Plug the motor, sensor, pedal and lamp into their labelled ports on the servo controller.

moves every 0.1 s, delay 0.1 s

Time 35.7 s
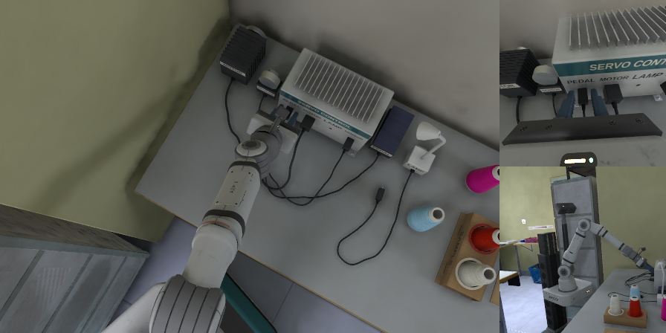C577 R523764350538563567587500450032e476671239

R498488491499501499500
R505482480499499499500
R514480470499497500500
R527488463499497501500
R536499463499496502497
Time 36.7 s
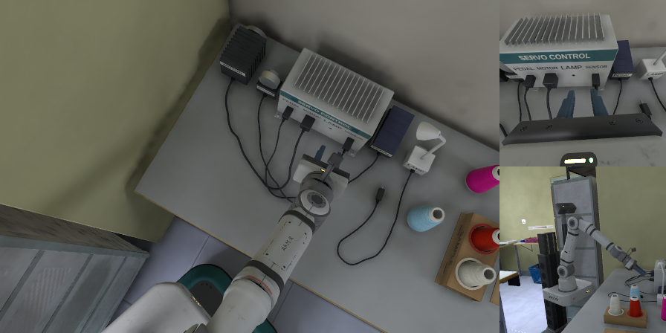C577 R551759318532565568590500457029e483665221

R541512464
R541514465501499499500
R540514466502499498500
R535512470
R529510476501500499500
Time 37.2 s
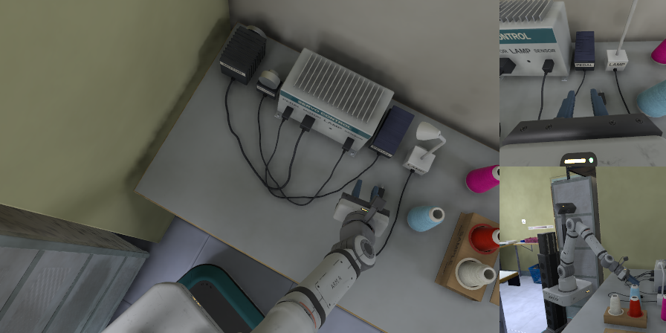C577 R572766300531563571591500459029e495668218

R520507483501500499500
R513504489
R505502495
R502501498
hold
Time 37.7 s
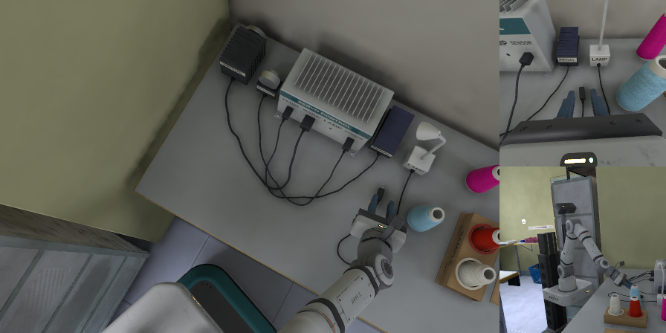C577 R579769294532562572591500460029e500670217

R500499500500499500500
hold
R500500500500500500500
hold
hold
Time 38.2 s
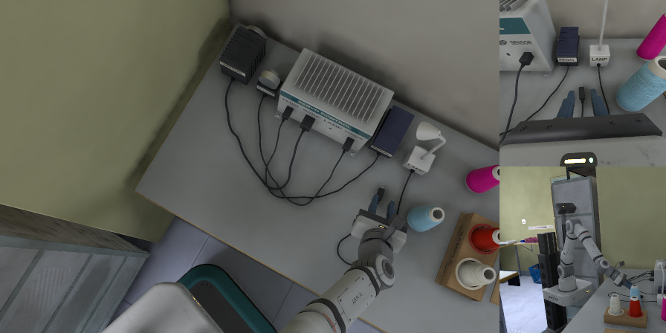C577 R579769294531562572592500460029e500670217

R501506506
R503512512500499500500
R504518515
R504520513500499500500
R502516508
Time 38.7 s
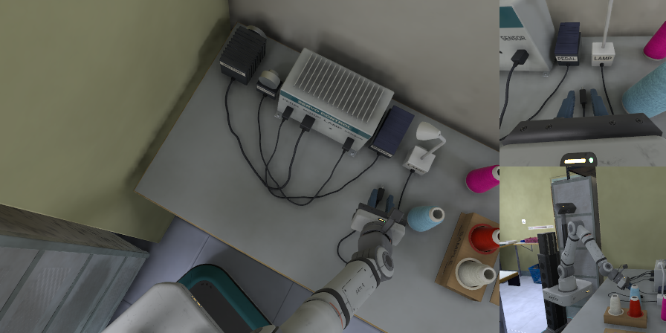C577 R580776300530562572592500461029e505674222

R502510504500500500470
R501504502
hold
hold
R499500500
hold
